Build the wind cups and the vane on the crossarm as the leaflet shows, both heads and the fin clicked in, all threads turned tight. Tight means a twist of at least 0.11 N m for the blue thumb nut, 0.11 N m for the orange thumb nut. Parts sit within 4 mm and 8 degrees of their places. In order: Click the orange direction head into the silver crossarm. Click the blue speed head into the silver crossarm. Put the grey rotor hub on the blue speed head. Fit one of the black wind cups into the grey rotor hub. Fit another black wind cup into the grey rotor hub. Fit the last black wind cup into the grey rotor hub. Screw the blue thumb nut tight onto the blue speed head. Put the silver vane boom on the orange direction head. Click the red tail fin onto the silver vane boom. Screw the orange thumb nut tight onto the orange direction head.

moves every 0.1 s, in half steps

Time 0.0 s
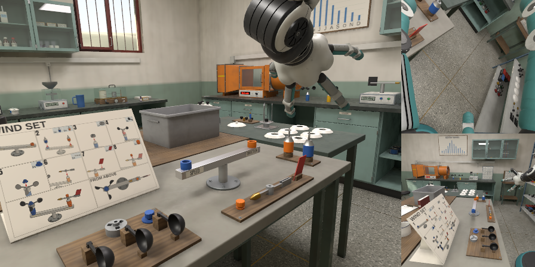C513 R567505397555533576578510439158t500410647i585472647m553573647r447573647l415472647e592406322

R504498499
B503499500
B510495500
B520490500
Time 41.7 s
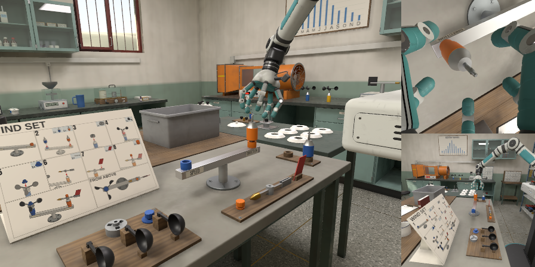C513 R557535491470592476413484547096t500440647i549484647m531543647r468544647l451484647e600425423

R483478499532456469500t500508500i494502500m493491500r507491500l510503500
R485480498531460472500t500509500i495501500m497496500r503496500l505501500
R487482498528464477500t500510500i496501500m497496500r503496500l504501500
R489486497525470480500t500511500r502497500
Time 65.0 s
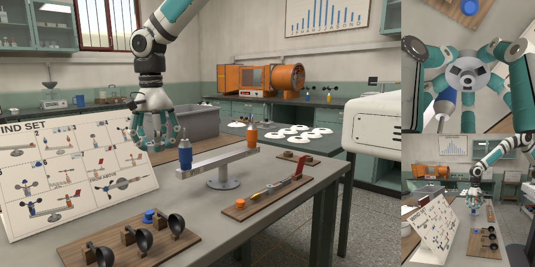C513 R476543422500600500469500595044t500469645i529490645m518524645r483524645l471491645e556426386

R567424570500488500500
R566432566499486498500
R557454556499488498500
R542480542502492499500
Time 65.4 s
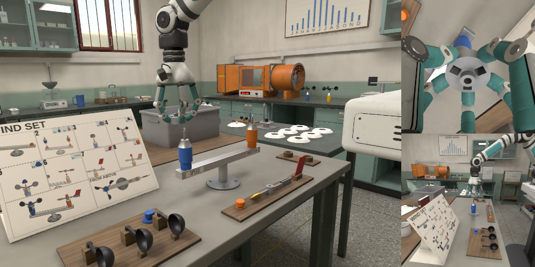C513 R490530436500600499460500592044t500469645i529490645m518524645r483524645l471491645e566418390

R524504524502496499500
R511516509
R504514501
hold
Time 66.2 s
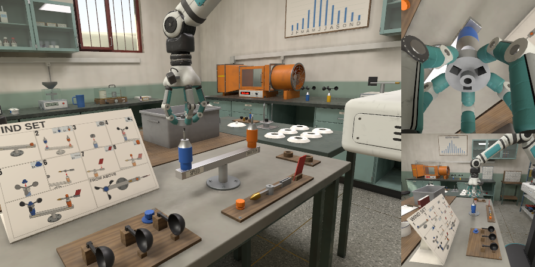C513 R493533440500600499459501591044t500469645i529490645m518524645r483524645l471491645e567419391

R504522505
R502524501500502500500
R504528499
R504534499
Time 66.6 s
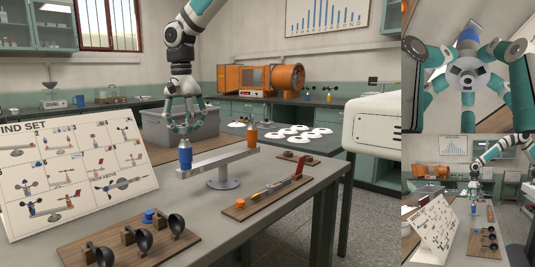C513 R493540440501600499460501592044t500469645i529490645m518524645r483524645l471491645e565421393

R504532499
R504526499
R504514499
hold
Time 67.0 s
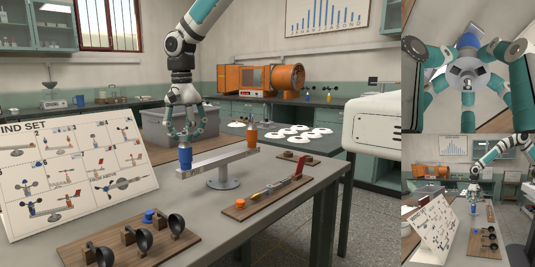C513 R493544440500600499460501592044t500469645i529490645m518524645r483524645l471491645e563423394

hold
Rt500515494i473510486m486482489r513481489l527508486
Rt500503501i501501503m494493499r506492499l500499503
Rt500473507i540488506m513519507r486519507l462487507
Rt500451504i575476490m531543504r469543504l426476491
Rt500454501m534547499r471540502l431478487
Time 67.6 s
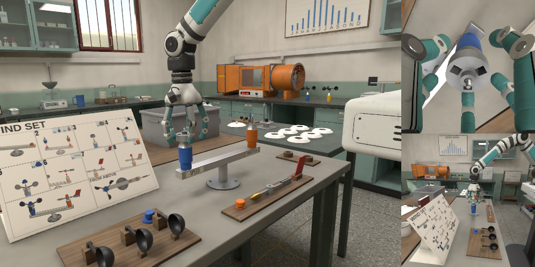C513 R493544440501600499460501592065t500455651i548485652m523531650r477531650l453484652e563424394

Rt500466495i547484479m523532495l451485479
Rm511515495r488516495
Rt500493498i511496491r493510496l489497491
Rt500497499r495507497l494498495
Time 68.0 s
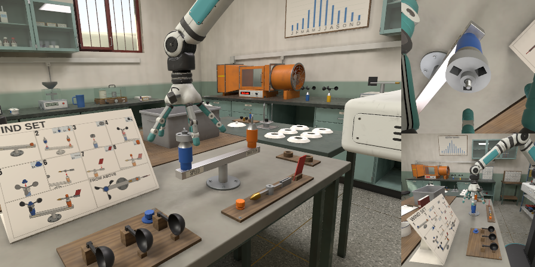C513 R493545440501600499460501592158t500411647i610464632m552572647r449570648l391465632e563423394

Rt500501499m500500499
R502486499t500508499m498497499r502498499
R501472498500502500500t500512500m496494500r504494500
R502452485507512515500t500511500m495492500r506492500
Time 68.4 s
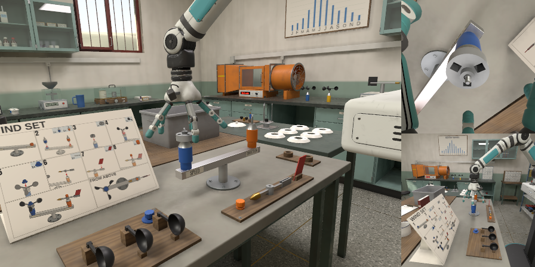C513 R493542440501600499461501592153t500418647i612463630m550569647r450569647l387464629e564422394

R500438466516524533500t500508500m494492500r506492500
R497444442516540539500t500506500m494491500r506492500
R489468422506554540500t500504500m493491500r506492500
R484490413496564537500t500504500m493491500r506491500
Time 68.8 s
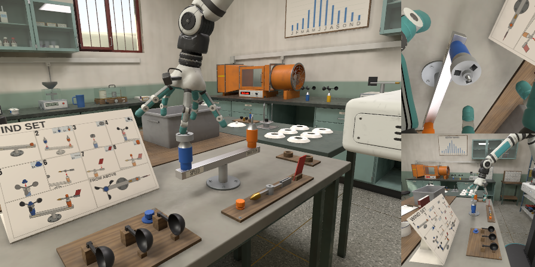C513 R491532431479597511485486598132t500427647i612463630m544560647r456560647l387463629e576409381

R482510407483568526500t500505500m493491500r506491500
R481524403474570516500t500506500m493491500r506491500
R481540410470566499500t500507500m493491500r506491500
R481552418468560485500t500508500m493490500r507491500
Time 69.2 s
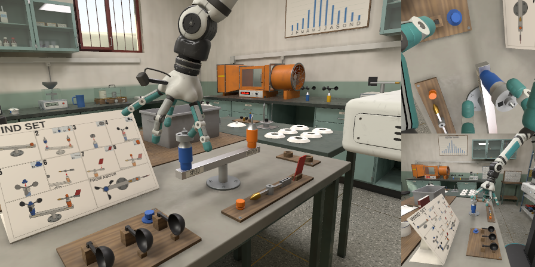C513 R486537408472595512543502590107t500434647i612463629m535548647r464548647l387463629e574408375

R481568431472554475500t500508500m493490500r507491500
R485588444479546465500t500508500m493490500r507491500
R490602459483534465500t500508500m493490500r507491500
R495604476492518480500t500508500m493490500r507490500
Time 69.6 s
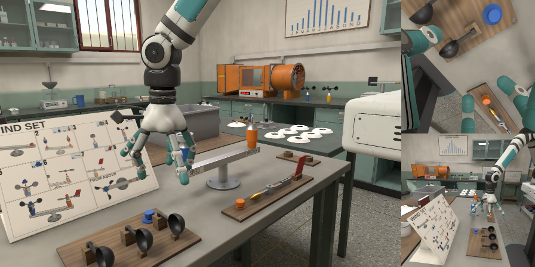C513 R482556395498600501572501569082t500444647i612463629m526536647r472538647l387463629e555422375

R501588489496508495500t500509500m493490500r507490500
R505560494t500510500m493491500r507490500
R504532499t500511500m493491500r507490500
R502512501t500512499m493491499r507490499
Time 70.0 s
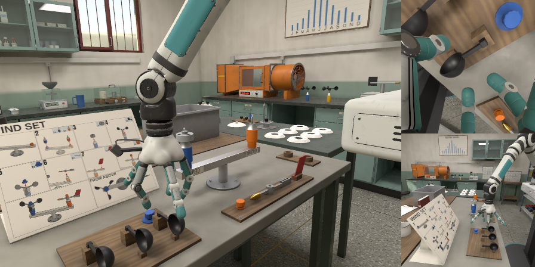C513 R482571393500600499575500566056t500456647i612463629m518526647r481526647l387463629e548431377

Rt500512499m493490499r507490499
Rt500511500m497495500r504495500
Rt500511500m497496500r503496500
Rt500511500m498497500r503496500
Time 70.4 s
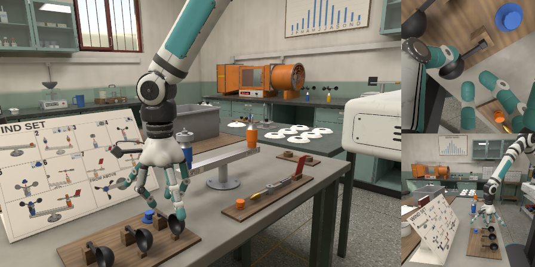C513 R482571393500600499575500567033t500471647i612463629m513518647r487518647l387463629e547432377

R504498499t500511500
R504504499t500505497i499501501m496494497r505494497l501500501
R502508499502498501500t500501500i501500500m499499500r501499500l500499500
R502512501t500502500l500500499
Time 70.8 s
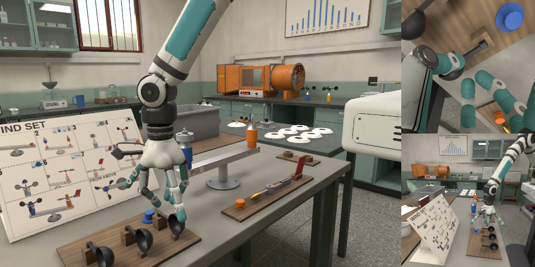C513 R482573393500600500574500567019t500480645i612464630m510513645r490513646l387463629e547432377

R502516501t500506498i499500501m498497498r503496498l501500501
R502528501t500515492i496501504m493490493r508489493l503501503
R504540499t500500501i501500499m501501501r499501500l498500498
R504538499
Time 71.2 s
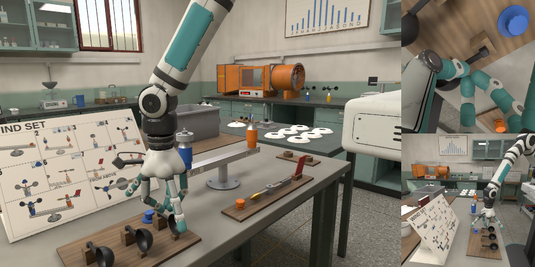C513 R482578393500600500574500567006t500489641i610464632m507509643r494508643l390464632e544436378

R502526499m502505504r498504504
R502512499t500501502m499499502r501499502
Rt500504500m497497500
Rt500505500m497496500r503496500
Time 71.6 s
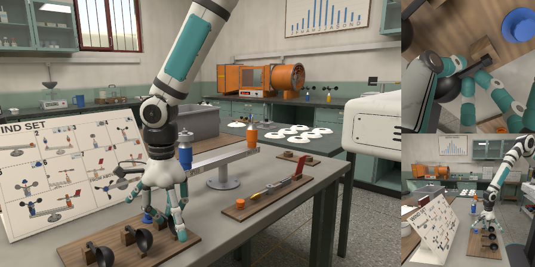C513 R482583393500600500574500567014t500485647i613464629m508512647r492511647l390465632e543439378

Rt500505500m497495500r503495500
Rt500505500m497495500r504495500
Rt500505500m496495500r505494501
Rt500501499m496494501r505494501
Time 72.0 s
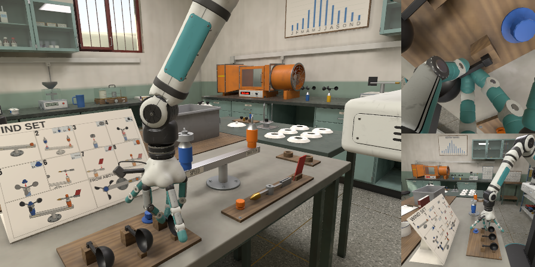C513 R482583393500600500574500567006t500489648i613464629m507509648r493508649l390465632e543439378

Rt500510494i497501502m494492494r507492493l499499499
Rt500518487i494502505m489486486r511485485l501500501
R502496499t500524483i494502505m486482481r514482480l505501504
R502482499i494502505m487483484r514483483l507502505
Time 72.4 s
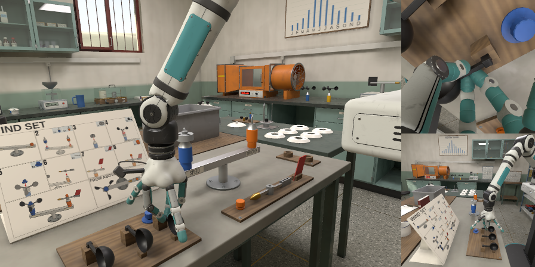C513 R482583393500600500574500567002t500491646i608465633m506507647r494507647l391465633e543439378

R504466501t500522485i494502505r514482484l507502506
R506444506i494502505l506502505
R511424515i494502504l506502504
R519408534500498500500i493502504l504501503
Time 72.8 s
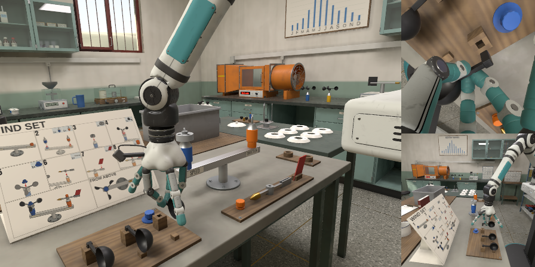C513 R483572395499600501574500567002t500491646i601467638m506507647r494507647l399467639e548431378

R528400552i493502504l501500501
R535402567499498498500i493502504
R537406572499496498500i493502504
R538410576500496500500
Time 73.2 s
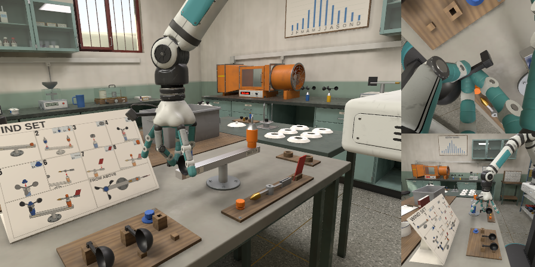C513 R490550409499600500572500569002t500491646i593470643m506507647r494507647l402468641e561419381

R541414580500496500500
R541422580502496499500
R537436572502496499500
R528462558
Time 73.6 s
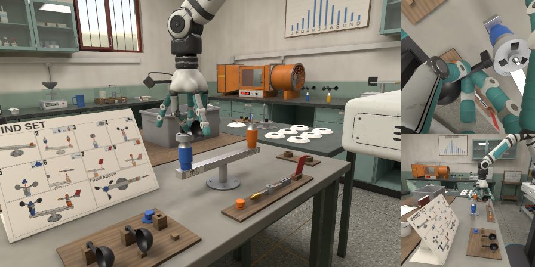C513 R498534426499600500570500571002t500491646i590471645m506507647r494507647l402468641e572413384

R521490542499498498500
R513512521
R506520506
R504514501
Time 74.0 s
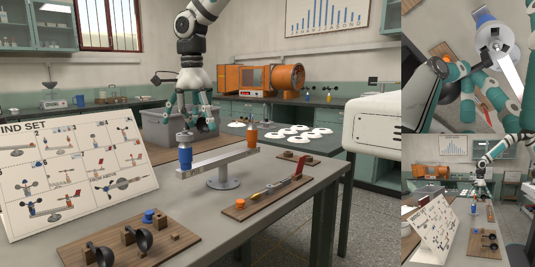C513 R500535432500600500570500572002t500491646i590471645m506507647r494507647l402468641e572414387

hold
hold
R502498499501500502500
R504502501497496509500
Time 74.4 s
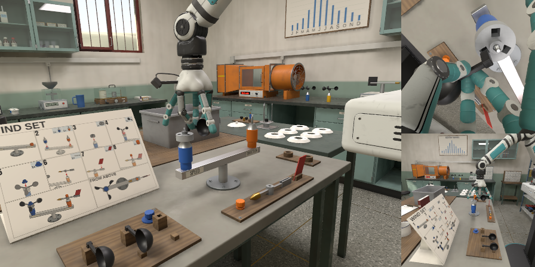C513 R500536432499600500570500572002t500491646i590471645m506507647r494507647l402468641e571414387

R507506502492492515500t500522484i499500500m487483486r514482485l498500499
R507508504493494511500
R507508502
R506506500
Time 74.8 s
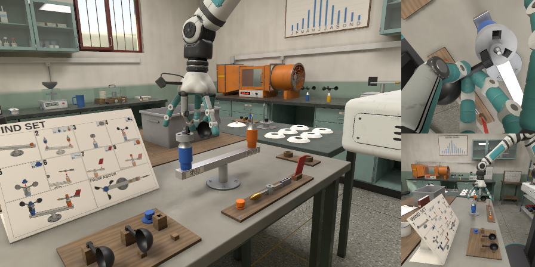C513 R501538432492600496566508574002t500492645i589471645m505508647r494507648l401468640e573414389

R506504500
R504504501503498497500
R504502501506496494500
R499504496510498491500
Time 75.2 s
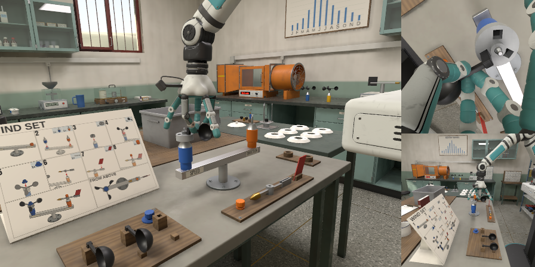C513 R501539433495600498565505575002t500492645i589471645m505508647r494507648l400468640e572414389

R496506495513502488500
R499510496512504490500
R501512498
R502508499501500498500
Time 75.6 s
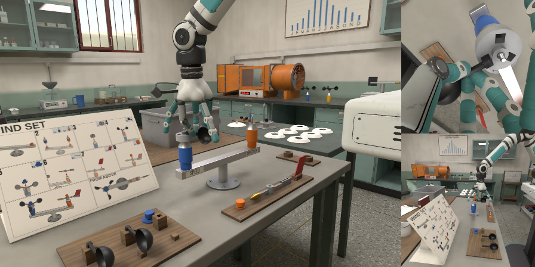C513 R501541432502600505567495574002t500492645i589471645m505508647r494507648l400468640e569416388

R502500499
hold
hold
hold
hold
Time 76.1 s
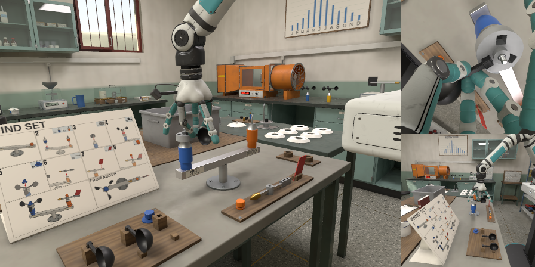C513 R501542432503600505566494575002t500492645i589471645m505508647r494507648l400468640e568416388

Rt500512493m493491494r508490493
Rt500499500m500499500r500499500
Rm500501500r500501500
Rm500500499r500500499
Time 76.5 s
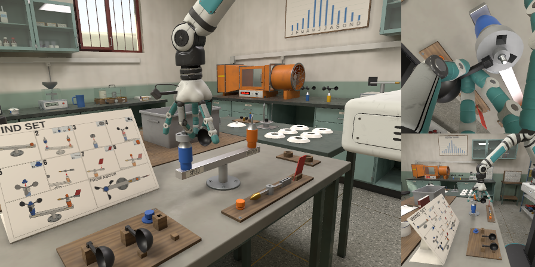C513 R501542432502600505566494575006t500489646i589471645m507509648r493509649l400468640e568416388

Rt500500499m500500499r500500499
Rm500500499r500501499
Rt500495499i502500499m502503499r498503499l499500499
Rt500491500i511496494m504506499r496506499l493498495
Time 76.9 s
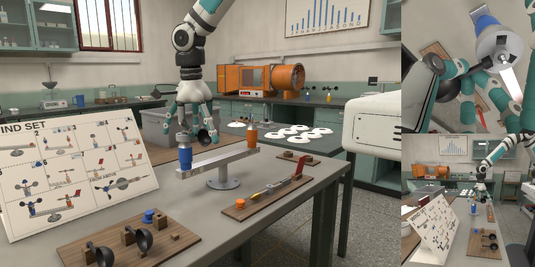C513 R501542432502600505566494575010t500487645i590471644m508511647r492510647l400468640e568416388

Rt500491501i516495491
Rt500496501i515495490m503503500l492497493
Rt500500501i512496491r499502500l494498494
Ri509497493l493498494
